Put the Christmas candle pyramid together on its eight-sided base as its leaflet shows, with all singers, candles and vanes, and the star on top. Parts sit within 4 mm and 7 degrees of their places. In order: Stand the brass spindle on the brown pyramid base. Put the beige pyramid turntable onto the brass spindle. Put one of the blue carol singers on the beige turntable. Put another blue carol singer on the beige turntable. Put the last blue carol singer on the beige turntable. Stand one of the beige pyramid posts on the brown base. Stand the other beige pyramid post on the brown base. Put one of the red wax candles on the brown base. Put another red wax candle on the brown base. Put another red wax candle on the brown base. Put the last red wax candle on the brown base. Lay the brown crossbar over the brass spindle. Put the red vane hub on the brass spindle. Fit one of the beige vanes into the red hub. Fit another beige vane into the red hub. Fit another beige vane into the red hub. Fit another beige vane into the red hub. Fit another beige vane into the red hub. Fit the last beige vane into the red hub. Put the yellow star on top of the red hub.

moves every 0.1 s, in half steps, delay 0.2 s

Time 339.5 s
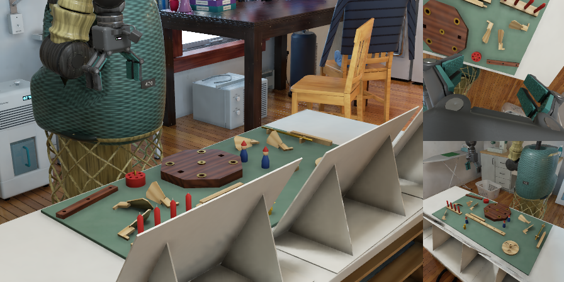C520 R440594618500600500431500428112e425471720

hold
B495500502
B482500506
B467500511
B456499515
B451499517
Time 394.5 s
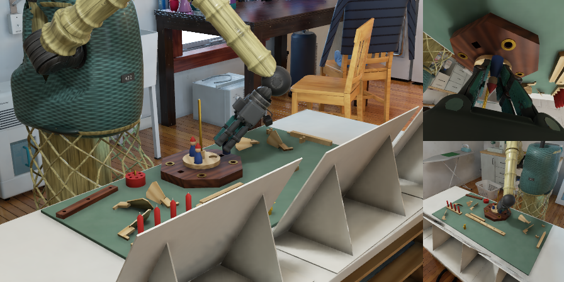C520 R507651667434575491514500401023e464521696

R478504498
R489504500
R496502500501500502500
R500500500
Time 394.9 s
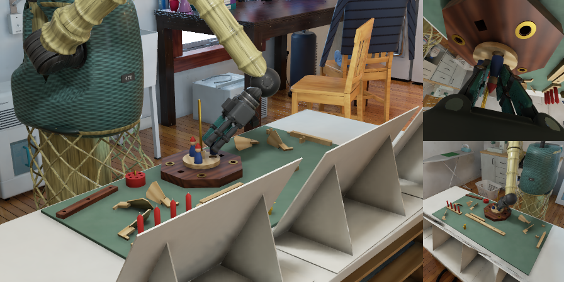C520 R500651666432571483526501403023e462518699

hold
hold
hold
hold
R500502500
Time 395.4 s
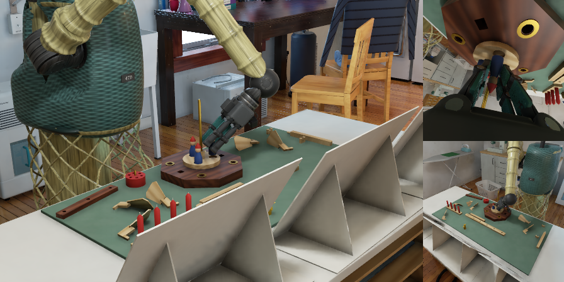C520 R499651666432571483526502403023e462519699

R500504500
R501506502
R501506502
R500506500
R500504500501500497500
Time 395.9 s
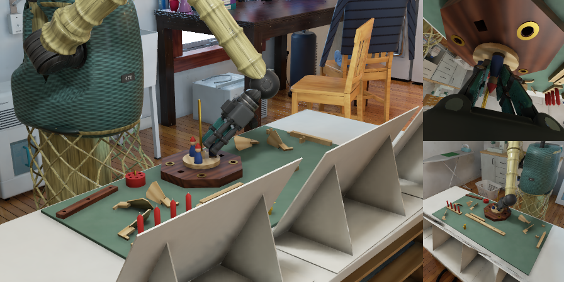C520 R499652667432571483526502403023e463519698

R500506500
R500508500
R500510500
R500510500
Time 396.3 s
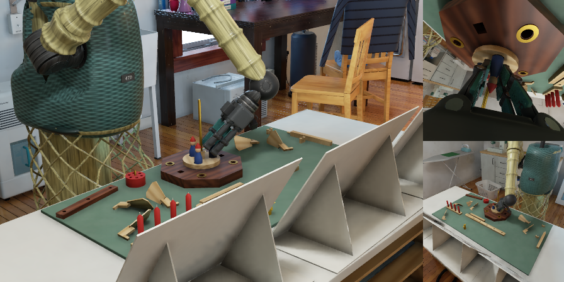C520 R499654666432572483526502403023e463520698

R500508500
hold
hold
hold
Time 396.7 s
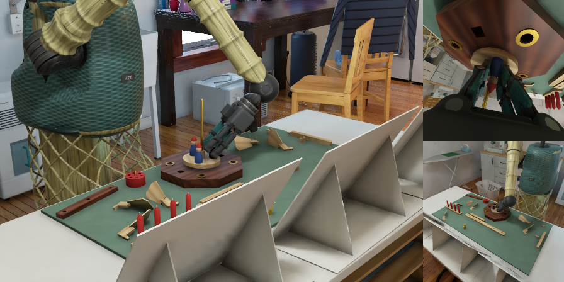C520 R499655666432572483526502403023e464521698

R500502500500500500511
hold
hold
hold
hold
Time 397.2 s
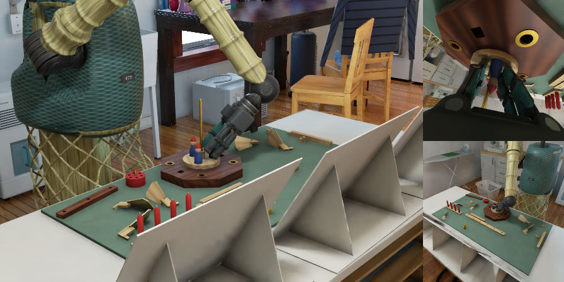C520 R499656666432572483526502403034e464521698

hold
R511486506500498500500
R527472513504494500500
R545470531516484496500
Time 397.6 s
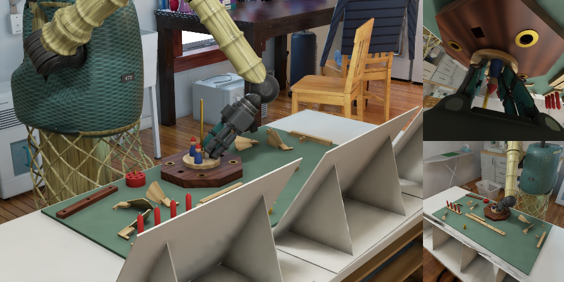C520 R500656666432572483526502403034e464521698

R561474548527474493500
R568484559535464490500
R570492564537456489500e490502472
R566498566538454487500e491508469
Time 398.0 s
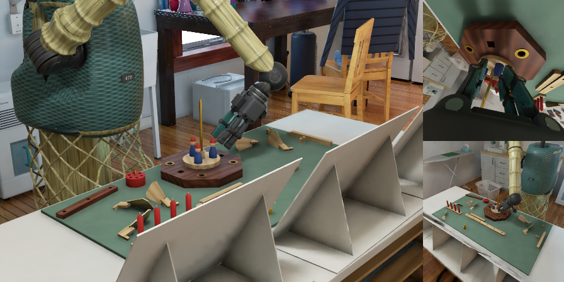C520 R510650674437576484540514409034e463519698

R563502563536454487500e492510471
R559504560534452488500
R559504558533450486500
R556506557531448485500
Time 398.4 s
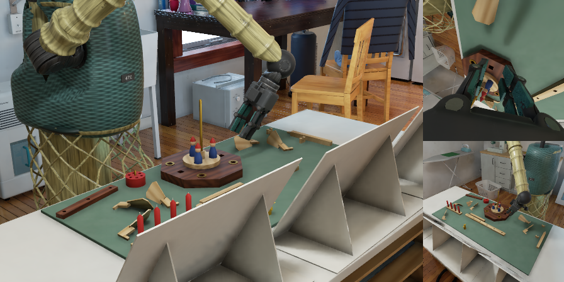C520 R524649688450585486569530435034e461521692

R553508556528448484500
R556508557526448485500
R558508556526446485500
R556512557524446484500
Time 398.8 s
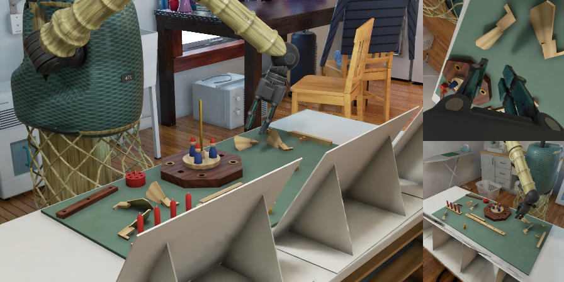C520 R536650700464593489591532473034e462524688

R554512558521446483500
R555512560518444482500e514532486
R559514560517444482500e517536489
R563518563514444481500e523538497
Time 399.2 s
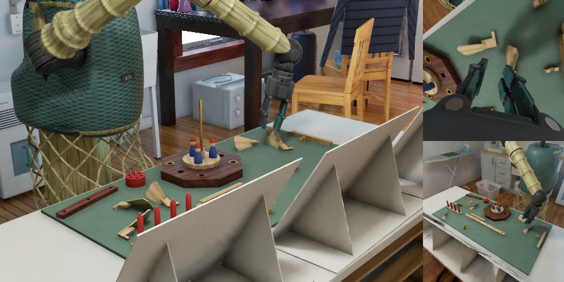C520 R548652712478597493596522516034e464530685

R564520566511444480500e526538505
R561522568508446482500
R558522561507454484500
R547526552504468488500
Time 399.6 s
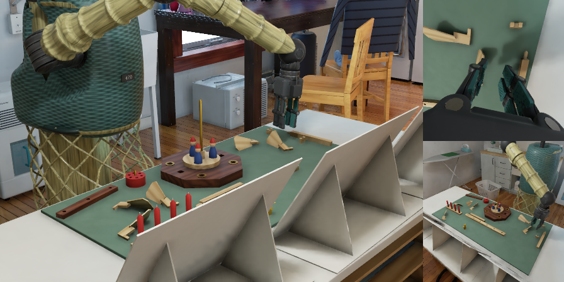C520 R562656725494600496583507555034e469538685

R538526540502480490500
R524524527
R514520514
R507514506
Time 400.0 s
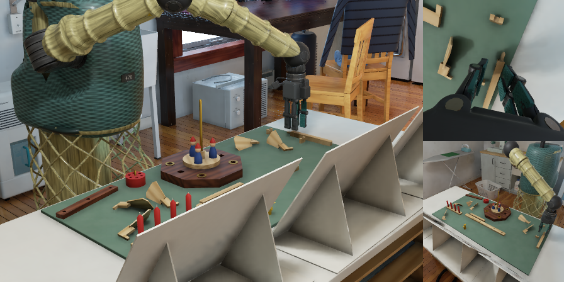C520 R571661735502600498570500572034e475545689

hold
hold
hold
hold
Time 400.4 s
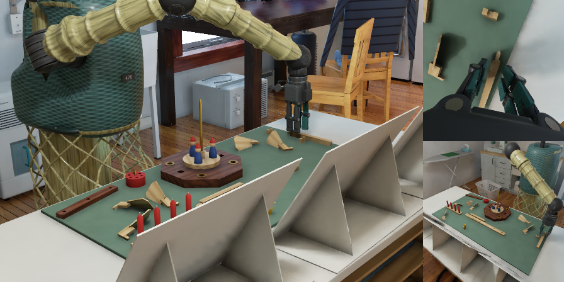C520 R573663737502600498570500572034e477547691

R499506498
R499512498500498500500
R499520498
R500522500e505516496
R501518502
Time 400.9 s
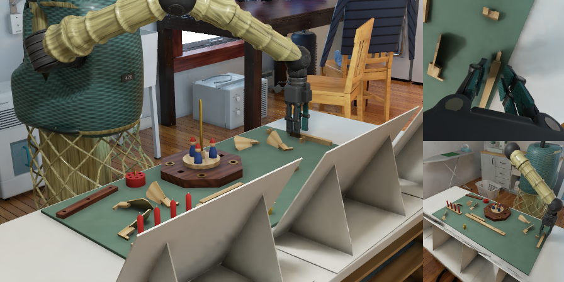C520 R573664736502600498569500572034e477548691

R500512500
hold
hold
R500500500500500500466
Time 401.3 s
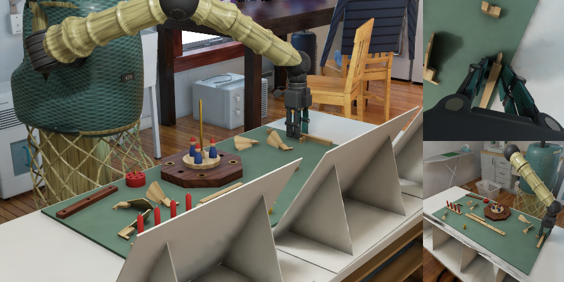C520 R573668736502600498569500572034e478551690

hold
hold
hold
hold
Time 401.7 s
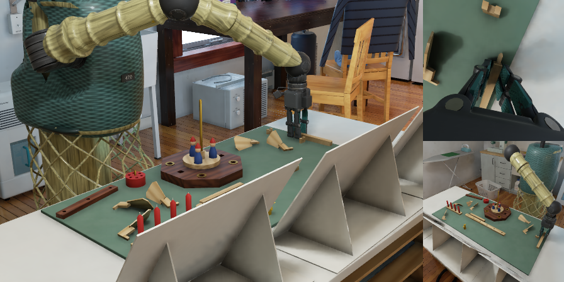C520 R573669736502600498569500572015e478551690

hold
R497478497501504497500
R493456488504508494500
R478438463511514491500
R466434438518522486500
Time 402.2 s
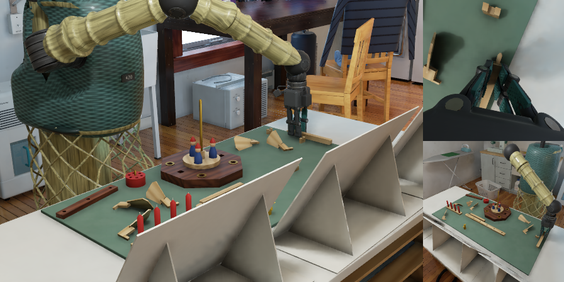C520 R572666736504600499570498571015e477550690

R455436423524528484500e407458391
R449440417527530482500e395468383
R446446416530530483500
R442448418533532484500
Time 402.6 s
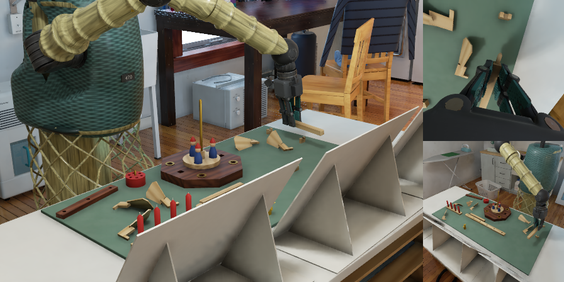C520 R565652722515598510580481557015e463539674

R439454419535532485500
R436454418540534486500
R433458417542534487500e364512407
R430460421543532489500e365504424
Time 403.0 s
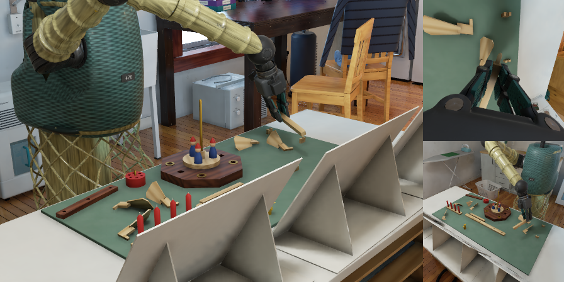C520 R552642705532591528587461529015e438535651

R430460425546530490500e365514430
R427462424548530491500e362530434
R425466423549528493500e361548436
R424466425550524495500e362560443
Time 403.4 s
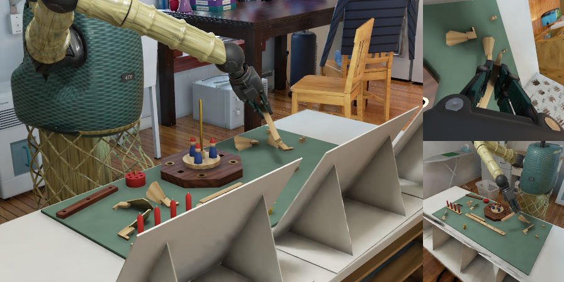C520 R537633688548575545586449492015e409536634

R423466430550522496500e365566452
R422470433550520496500e366580458
R419472434550516496500
R414474434551514498500
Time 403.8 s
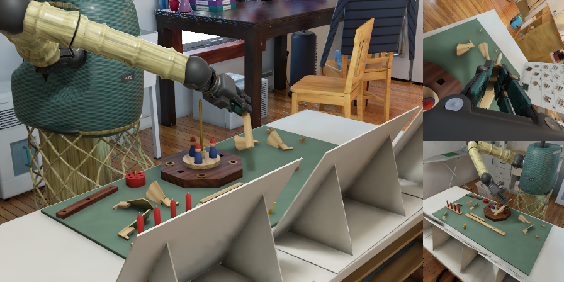C520 R520626672561554558579455459015e379547622

R410478435550510501500
R409482438549508499500
R407486443548506500500
R404494446544504501500
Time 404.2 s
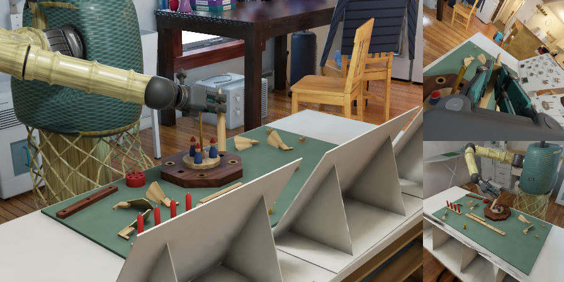C520 R501620657568530567573474437015e351566616

R407508454539502501500
R414522464532500500500
R439538482522498500500
R464550497513498501500
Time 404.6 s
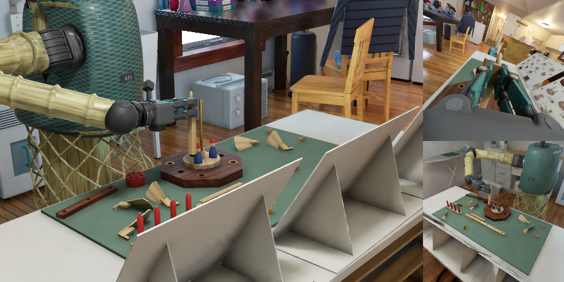C520 R481621646571509570570495429015e328580619

R490546508
R502534510
R505518507
hold
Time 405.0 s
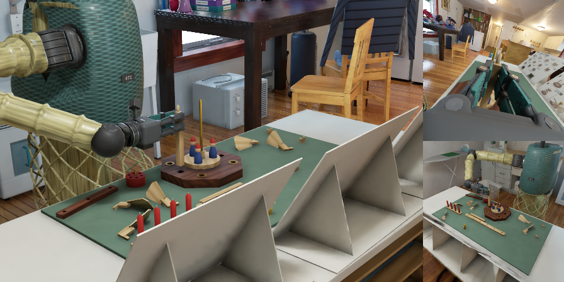C520 R474630646571503571571501429015e322587620

R501500502
hold
hold
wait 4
R501498502
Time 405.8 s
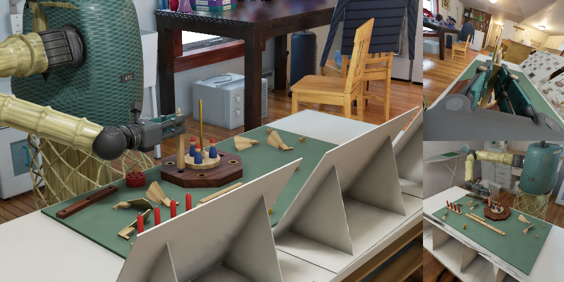C520 R475631646570503571571501429015e323587620

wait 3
R501500502
R498502501
R498506501500502500500
R498508501
R498508501
R500506500
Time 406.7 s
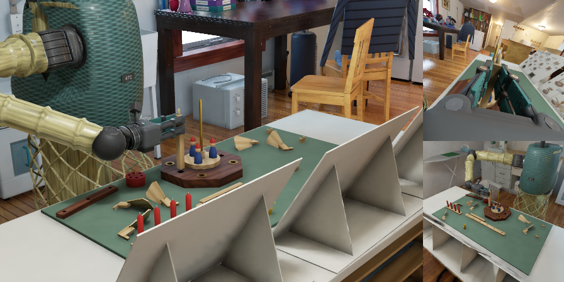C520 R474632646571503571571501429015e322587620

R500506500
R501508502
R501510502
R501510502
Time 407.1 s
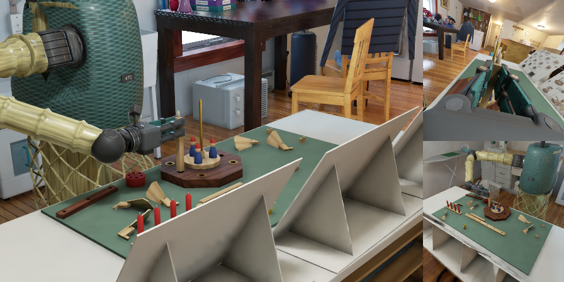C520 R474634646571503570570501429015e322588620

R501512502
R501512502
R501510502
R501510502
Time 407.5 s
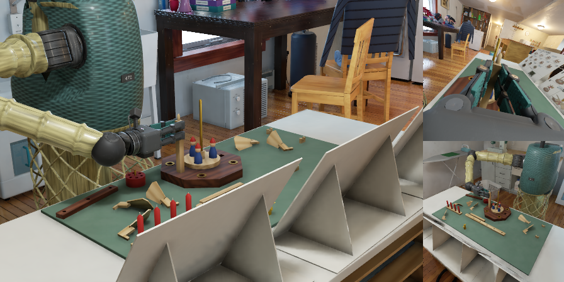C520 R474636646571503570570501429015e323589620

R501510502
R500508500
R500506500
R501504502
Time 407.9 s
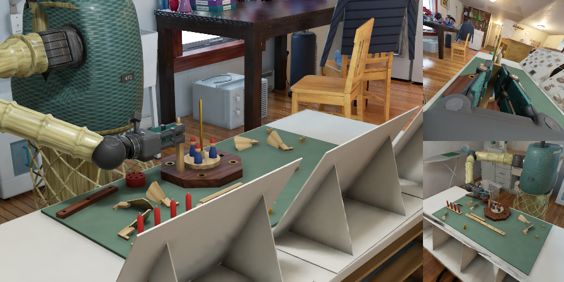C520 R474638646571503570570501429015e324589619

hold
hold
R501502502502500499511
hold
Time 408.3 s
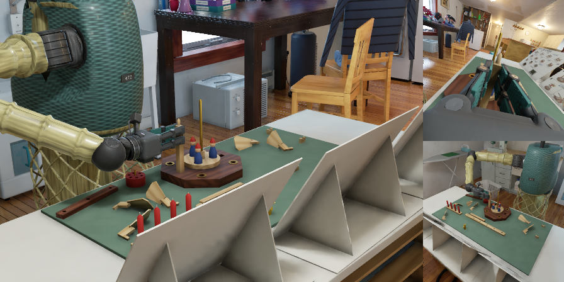C520 R474639646571504570570501429015e324589619

R501500502500500500500
hold
hold
hold
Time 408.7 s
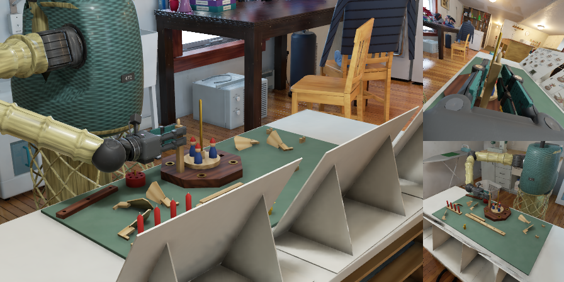C520 R474639646571503570570501429026e324590619

R489500489
R479498474497500503500
R480500456485500515500
R489506442472500527500
